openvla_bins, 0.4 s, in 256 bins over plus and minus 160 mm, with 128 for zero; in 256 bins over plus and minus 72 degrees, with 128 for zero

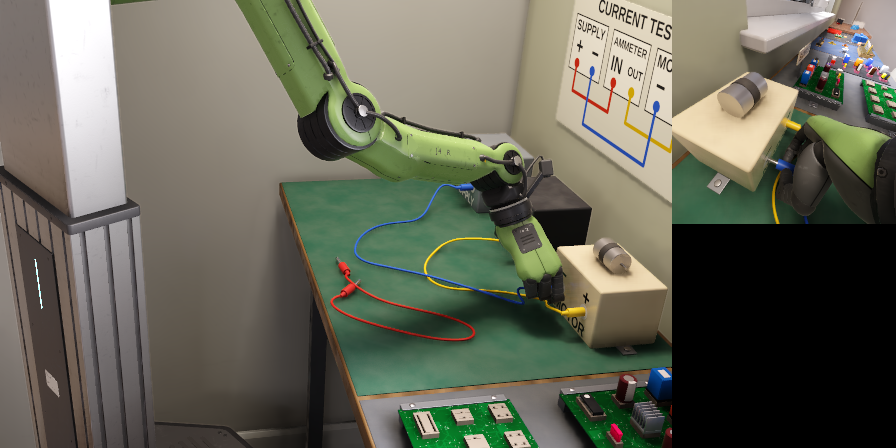R 331 111 1275, 24 72 65, 26 60 -76, 1, tips 14 35 105, 19 57 108, 7 45 63, -10 43 55. Base. Camera 670, 4 -90 -43

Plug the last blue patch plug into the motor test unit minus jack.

126 129 128 128 128 128 0 127 127 129 128 129 129 128 128 128 128 128 128 128 128 128
